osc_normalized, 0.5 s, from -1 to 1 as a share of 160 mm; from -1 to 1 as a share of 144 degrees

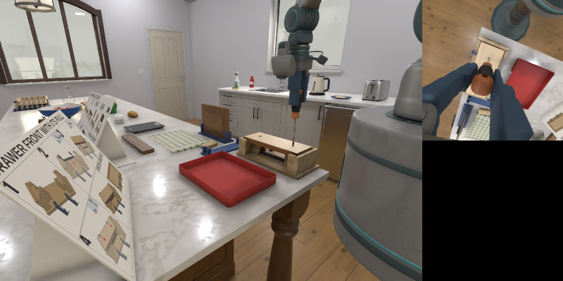R 402 -120 253, -2 0 -100, -6 100 0, 31. Base. Camera -5 560 374, 75 -58 -33, -62 -78 -2

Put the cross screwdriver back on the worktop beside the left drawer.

[0.012, -0.004, 0.000, 0.000, -0.002, -0.072, 0.99, 0.000, 0.000, 0.000]
